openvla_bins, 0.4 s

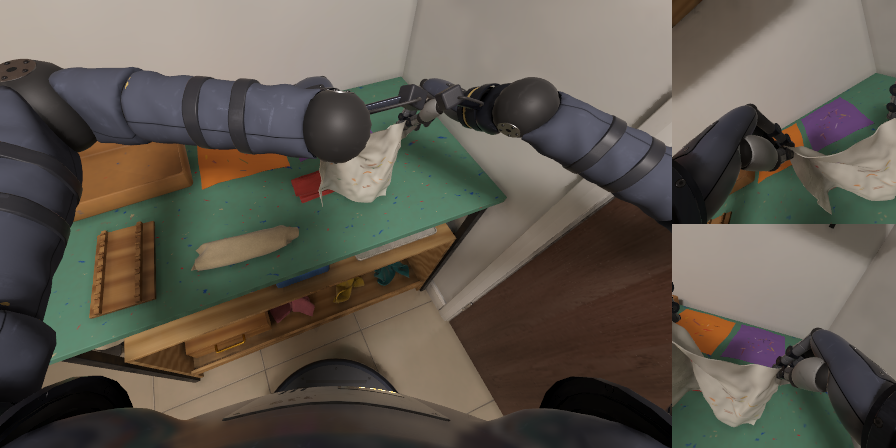R 137 -193 569, -40 29 87, -15 -96 25, 0, tips 14 49 124, 24 53 126, 3 53 126, -13 47 122, -28 49 109. L -22 -172 512, -1 16 99, 33 93 -15, 0, tips 15 -43 125, 21 -53 126, 3 -45 125, -12 -47 122, -28 -49 109. Base. Head 0 58. Camera 1406, 0 -53 -85

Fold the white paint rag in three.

126 112 130 142 139 97 0 128 128 128 128 128 128 128 128 128 128 128 128 128 128 128 119 133 140 123 124 123 0 128 128 128 128 128 128 128 128 128 128 128 128 128 128 128 128 128 128 128 128
